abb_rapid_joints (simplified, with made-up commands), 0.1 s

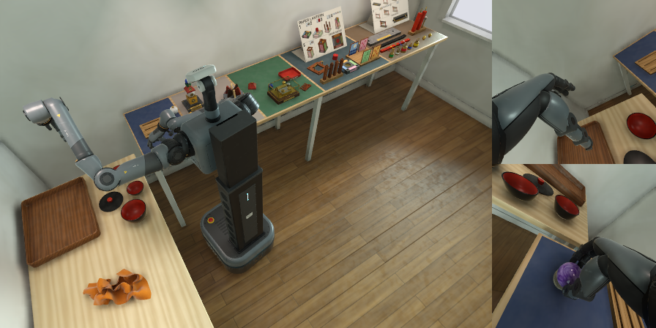R joints 52 17 -68 108 40 -67 26, 422 195 47, 0 0 -100, 39 92 0, 46, tips 16 14 123, 26 77 124, 6 76 124, -13 40 63. L joints -13 93 55 93 95 -95 3, 432 568 417, 0 0 -100, -100 0 0, 96, tips 17 13 122, 29 -106 123, 6 -107 125, -18 -107 121. Torso joints 596. Base. Camera -844 461 1300, 52 -36 -78, -62 -78 -5
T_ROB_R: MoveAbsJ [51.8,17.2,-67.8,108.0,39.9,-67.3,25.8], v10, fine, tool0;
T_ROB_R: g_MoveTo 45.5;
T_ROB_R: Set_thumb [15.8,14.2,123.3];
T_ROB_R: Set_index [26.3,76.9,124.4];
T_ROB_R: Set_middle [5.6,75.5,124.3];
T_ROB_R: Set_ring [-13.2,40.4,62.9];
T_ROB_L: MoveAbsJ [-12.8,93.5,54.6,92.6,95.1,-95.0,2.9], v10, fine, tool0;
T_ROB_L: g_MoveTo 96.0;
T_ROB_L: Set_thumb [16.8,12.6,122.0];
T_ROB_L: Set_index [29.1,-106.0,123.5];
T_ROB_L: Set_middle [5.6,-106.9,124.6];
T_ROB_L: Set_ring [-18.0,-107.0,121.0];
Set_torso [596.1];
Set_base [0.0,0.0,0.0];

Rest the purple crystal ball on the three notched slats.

T_ROB_R: MoveAbsJ [52.7,17.2,-66.8,109.0,40.8,-68.6,26.1], v50, fine, tool0;
T_ROB_R: g_MoveTo 31.0;
T_ROB_R: Set_thumb [19.1,46.2,115.8];
T_ROB_R: Set_index [25.3,61.0,121.3];
T_ROB_R: Set_middle [5.6,59.9,119.5];
T_ROB_R: Set_ring [-13.2,40.4,60.2];
T_ROB_L: MoveAbsJ [-12.8,93.4,54.8,92.7,95.1,-95.1,3.0], v10, fine, tool0;
Set_base [0.2,0.0,0.0];
